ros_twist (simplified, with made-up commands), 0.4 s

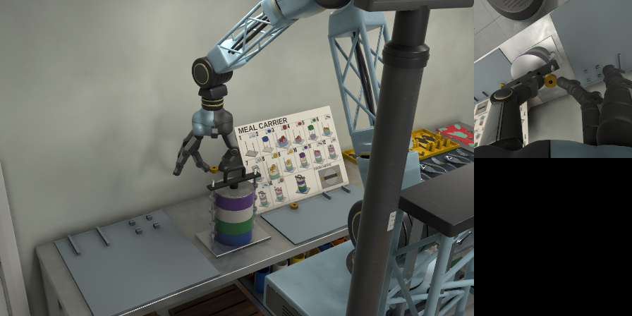R 642 71 273, -1 0 -100, 51 86 0, 23, tips 0 -29 176, 30 99 175, 0 17 178, -30 95 176. Base. Camera -506 774 972, 74 -51 -45, -56 -83 2

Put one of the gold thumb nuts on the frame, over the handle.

twist: {linear: {x: -0.012, y: 0.016, z: -0.018}, angular: {x: 0.03, y: 0.00, z: 0.00}}
gripper: {position: 0.008}
thumb: {thumb_x: 0.000, thumb_y: 0.000, thumb_z: 0.000}
index: {index_x: 0.000, index_y: 0.000, index_z: 0.000}
middle: {middle_x: 0.000, middle_y: 0.000, middle_z: 0.000}
ring: {ring_x: 0.000, ring_y: 0.000, ring_z: 0.000}
cmd_vel: {linear: {x: 0.000, y: 0.000}, angular: {z: 0.000}}
